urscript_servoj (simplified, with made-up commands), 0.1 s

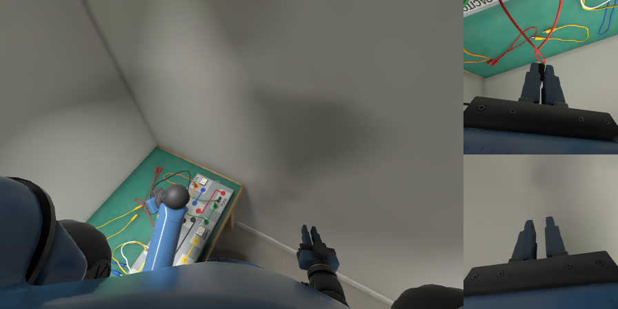R joints -1 -62 144 -1 -21 2, 283 -216 245, 87 0 -49, 0 100 0, 18. L joints -3 -22 133 -41 -103 37, 304 349 198, 8 64 -77, -75 55 37, 10. Torso joints 795. Base. Camera 101 11 890, 57 9 -82, 16 -99 0
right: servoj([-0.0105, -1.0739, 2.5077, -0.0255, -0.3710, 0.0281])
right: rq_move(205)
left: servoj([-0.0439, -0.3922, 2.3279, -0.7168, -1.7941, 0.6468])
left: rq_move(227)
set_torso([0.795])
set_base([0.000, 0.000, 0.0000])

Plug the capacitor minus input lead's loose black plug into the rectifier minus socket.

right: servoj([-0.0134, -1.0736, 2.5078, -0.0319, -0.3715, 0.0353])
left: servoj([-0.1694, -0.4475, 2.3132, -0.7602, -1.8196, 0.9342])
left: rq_move(254)
